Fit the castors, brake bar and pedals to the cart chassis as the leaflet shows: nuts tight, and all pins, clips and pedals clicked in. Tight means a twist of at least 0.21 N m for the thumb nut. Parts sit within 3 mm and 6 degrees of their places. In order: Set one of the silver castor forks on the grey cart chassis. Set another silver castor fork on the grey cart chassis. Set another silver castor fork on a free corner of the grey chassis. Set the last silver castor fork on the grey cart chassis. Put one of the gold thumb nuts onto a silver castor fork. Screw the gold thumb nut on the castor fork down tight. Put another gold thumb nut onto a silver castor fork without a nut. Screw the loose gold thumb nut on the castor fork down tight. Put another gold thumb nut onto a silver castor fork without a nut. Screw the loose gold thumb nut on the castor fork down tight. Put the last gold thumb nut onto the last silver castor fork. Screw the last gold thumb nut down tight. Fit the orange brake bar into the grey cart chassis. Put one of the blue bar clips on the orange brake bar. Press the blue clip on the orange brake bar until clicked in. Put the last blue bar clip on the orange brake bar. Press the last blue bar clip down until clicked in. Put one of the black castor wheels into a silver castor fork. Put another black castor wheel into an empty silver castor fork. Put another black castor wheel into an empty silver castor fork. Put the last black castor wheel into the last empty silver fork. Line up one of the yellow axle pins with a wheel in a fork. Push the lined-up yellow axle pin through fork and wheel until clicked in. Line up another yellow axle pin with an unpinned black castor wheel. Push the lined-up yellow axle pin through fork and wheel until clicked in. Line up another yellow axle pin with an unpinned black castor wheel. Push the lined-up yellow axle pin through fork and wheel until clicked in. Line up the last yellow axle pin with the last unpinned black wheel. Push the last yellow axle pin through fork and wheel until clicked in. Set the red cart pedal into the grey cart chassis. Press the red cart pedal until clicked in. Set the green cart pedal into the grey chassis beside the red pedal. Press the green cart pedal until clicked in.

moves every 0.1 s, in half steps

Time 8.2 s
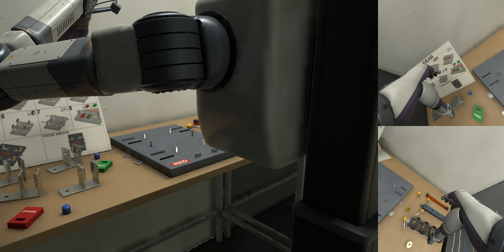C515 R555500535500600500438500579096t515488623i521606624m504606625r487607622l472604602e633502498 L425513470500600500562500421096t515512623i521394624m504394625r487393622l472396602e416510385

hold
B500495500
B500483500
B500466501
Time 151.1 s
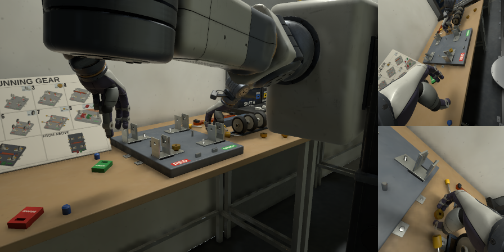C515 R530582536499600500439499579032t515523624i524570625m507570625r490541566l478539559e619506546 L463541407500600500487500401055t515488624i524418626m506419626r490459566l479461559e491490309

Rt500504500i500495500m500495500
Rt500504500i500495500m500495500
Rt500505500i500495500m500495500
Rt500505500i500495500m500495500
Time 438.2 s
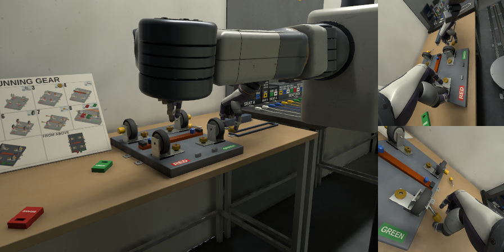C515 R541567502496600497443500582022t515521624i516573625m506544574r490540566l479539559e596498554 L494543446500600499474499403016t515475625i515432626m506457574r490460566l479461559e501502344

R514514499482538529500t501514498i501487498m500500498r500500498l500500498
R513512498485534528500t500502500i500498500m500500501r500500501l500500501e511536506
R507508499490522519500t499496501i499504501e507518504
R504504497494512511500m500500502e501512498
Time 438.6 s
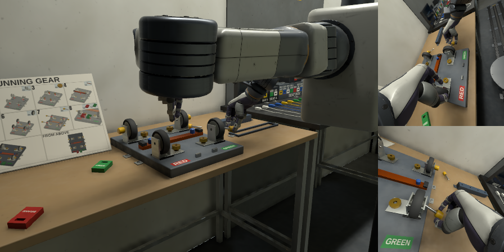C515 R543569502477597491462500592013t515527623i516567625m506544573r490540565l478539559e598505555 L494543446500600499474499403016t515475625i515432626m506457574r490460566l479461559e501502344

R503504499497508505500i499505501
Rt500498500
hold
hold
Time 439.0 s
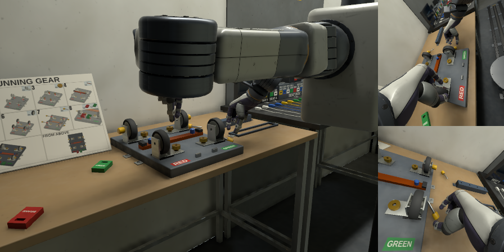C515 R543569502475596490465500594021t515522624i515572626m506544574r490540566l478539559e599506555 L494543446500600499474499403016t515475625i515432626m506457574r490460566l479461559e501502344

hold
hold
hold
hold
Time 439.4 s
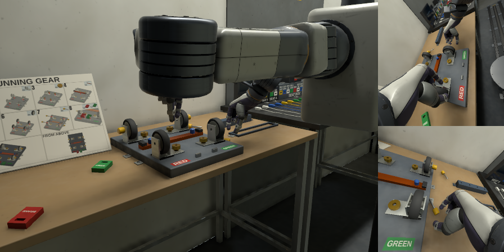C515 R543569502475596490465500594021t515522624i515572626m506544574r490540566l478539560e599506555 L494543446500600499474499403016t515475625i515432626m506457574r490460566l479461559e501502344

hold
R499488502502506496500
R496472507504514493500
R494446515506528485500e471458482 Le500502500
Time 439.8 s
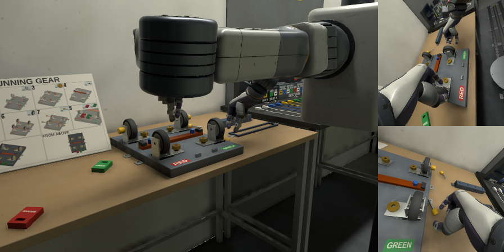C515 R543567502476597492469500595021t515522624i515572626m506544574r490540566l478539560e597505555 L494543446500600499474499403016t515475625i515432626m506457574r490460566l479461559e501502344

R491428522505540478500e461424470
R490420524505546473500e463398467
R491422522502544474500e471400464
R495440518501534480500e484422471
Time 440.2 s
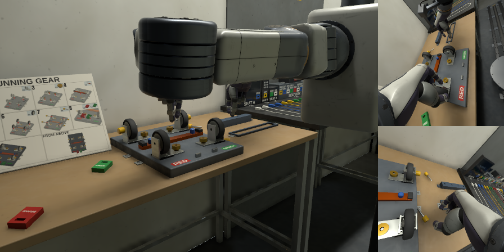C515 R542553507491600500496500600021t515522624i515572626m506544574r490540566l478539560e591489549 L494543446500600499474499403016t515475625i515432626m506457574r490460566l479461559e501502344

R496462512500522487500e491448479
R498482508
R498494504500504496500
hold
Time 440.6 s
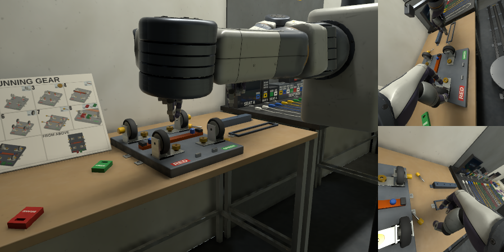C515 R541548509497600501506500600021t515522624i515572626m506544574r490540566l478539560e590482546 L494543446500600499474499403016t515475625i515432626m506457574r490460566l479461559e501502344

hold
hold
B501504495
B503516482
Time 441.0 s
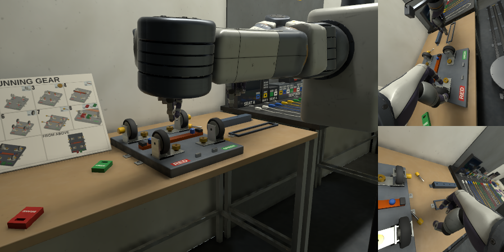C515 R542548509497600501508500600021t515522624i515572626m506544574r490540566l478539560e590482546 L494543447500600499473499404016t515475625i515432626m506457574r490460566l479461559e500502344

B505532465
R495500497500500500500 B505543453
B504543454
B502532465
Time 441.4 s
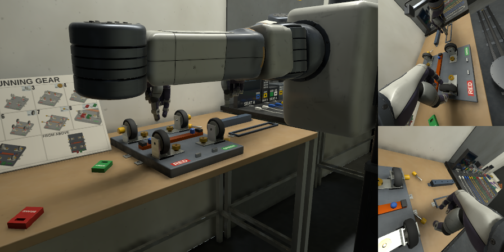C515 R538548507498600501520500598021t515522624i515572626m506544574r490540566l478539560e592482539 L483544451500600499461500408016t515475625i515432626m506457574r490460566l479461559e479502349

B501514484
hold
hold
hold
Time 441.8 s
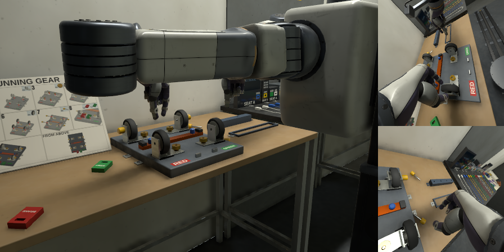C515 R539548508497600501521500598021t515522624i515572626m506544574r490540566l478539560e592482537 L483543453500600499460499408016t515475625i515432626m506457574r490460566l479461559e474502350

R497500496
hold
hold
hold
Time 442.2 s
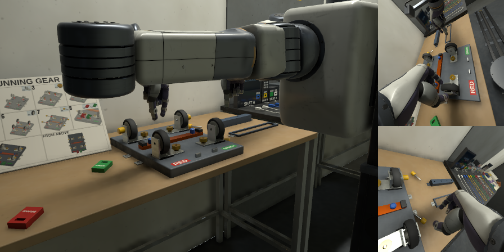C515 R539548507497600501521500598021t515522624i515572626m506544574r490540566l478539560e592482537 L483543452500600499460499408016t515475625i515432626m506457574r490460566l479461559e474502350

R502520501500502500500t500501500i500499500e494496494
R501548503498506499500e489498492
R499588506499512497500e477526492
R502612510499514497500e474556498
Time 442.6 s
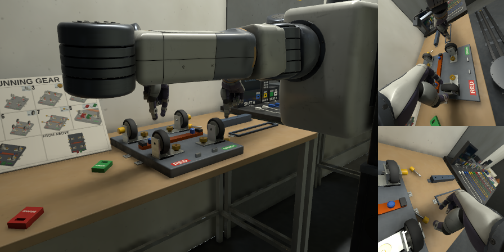C515 R539559508499600500526500596020t515522624i515571626m506544574r490540566l478539560e590483536 L483543452500600499460499408016t515475625i515432626m506457574r490460566l479461559e474502350

R502606508499512497500
R503576506499508497500
R501542503500506500500
R500518500
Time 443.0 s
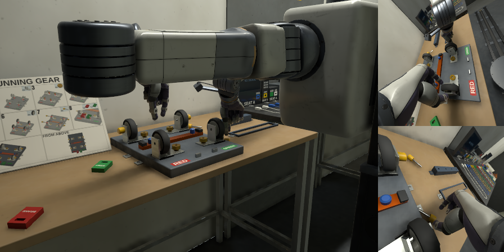C515 R539573509500600500532500595020t515522624i515571626m506544574r490540566l478539560e586493536 L483543452500600499460499408016t515475625i515432626m506457574r490460566l479461559e474502350

R500506500
hold
hold
hold
R501510498498500499500
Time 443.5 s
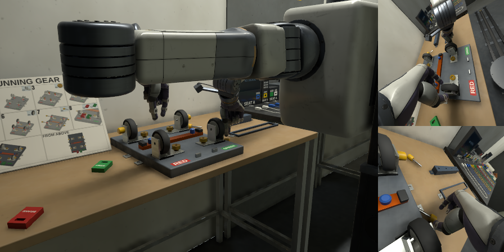C515 R539574509499600500532500595020t515522624i515571626m506544574r490540566l478539560e586494536 L483543452500600499460499408016t515475625i515432626m506457574r490460566l479461559e474502350

R501524498499502497500
R501536498
R501536498
R501530498
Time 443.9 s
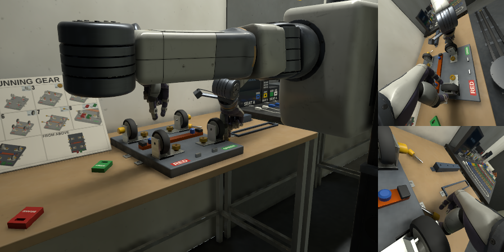C515 R540579509501600500533500594020t515522624i515571626m506544574r490540566l478539560e585498536 L483543452500600499460499408016t515475625i515432626m506457574r490460566l479461559e474502350

R500518500
R500510500
hold
hold
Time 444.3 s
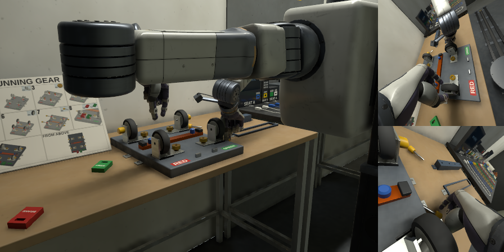C515 R540582508501600500533500595020t515522624i515571626m506544574r490540566l478539560e585500535 L483543452500600499460499408016t515475625i515432626m506457574r490460566l479461559e474502350

hold
Rt500505500i500494500
hold
Ri500494500
Rt500504500i500494500
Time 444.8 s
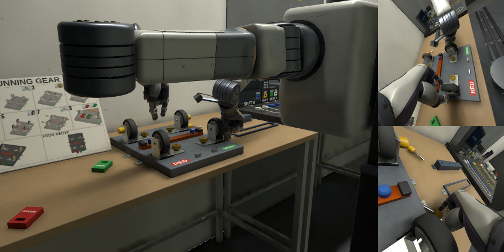C515 R540582508501600500533500595013t515527624i515566626m506544574r490540566l478539560e585500535 L483543452500600499460499408016t515475625i515432626m506457574r490460566l479461559e474502350

Rt500504500i500494500
Rt500504500i500494500
Rt500502500i500496499
Rt501508498i502490497m500500498r500500498l501500499
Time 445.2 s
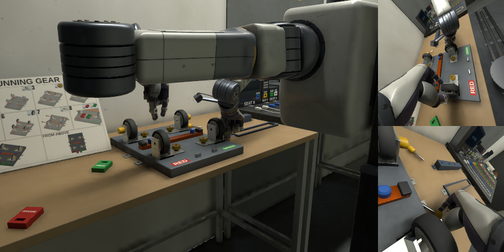C515 R540582509501600500533500595009t515529625i515562626m506544574r490540566l478539560e585499535 L483543452500600499460499408016t515475625i515432626m506457574r490460566l479461559e474502350

Rt502515495i503484494m500500497r500500497l501500497
Rt502518494i503483493m500500497
R500488500t502519494i503482493m500500497r500500497l501500497
R500464500i503483494m500500497r500500497l501500498e505472503
